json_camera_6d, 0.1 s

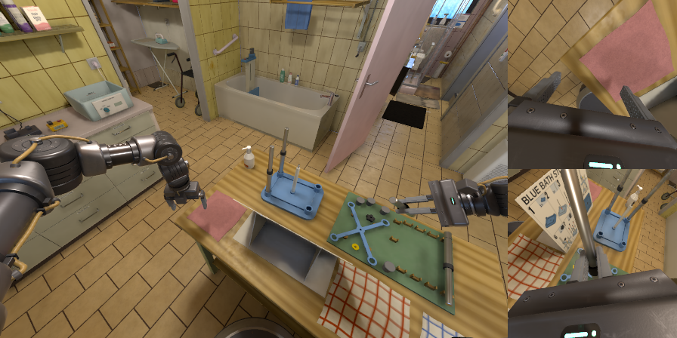R 416 107 537, -71 22 66, 4 -93 36, 16. L -252 145 736, 0 71 70, 100 -3 3, 110. Base. Camera 729, 0 -71 -70
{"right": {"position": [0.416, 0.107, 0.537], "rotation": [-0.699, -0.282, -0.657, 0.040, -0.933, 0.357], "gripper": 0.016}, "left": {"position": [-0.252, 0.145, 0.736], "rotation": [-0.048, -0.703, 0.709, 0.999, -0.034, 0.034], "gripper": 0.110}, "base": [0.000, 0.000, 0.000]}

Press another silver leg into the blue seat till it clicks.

{"right": {"position": [0.384, 0.076, 0.548], "rotation": [-0.621, -0.401, -0.674, 0.207, -0.913, 0.352], "gripper": 0.000}, "left": {"position": [-0.252, 0.145, 0.736], "rotation": [-0.048, -0.703, 0.709, 0.999, -0.034, 0.034], "gripper": 0.110}, "base": [0.000, 0.000, 0.000]}
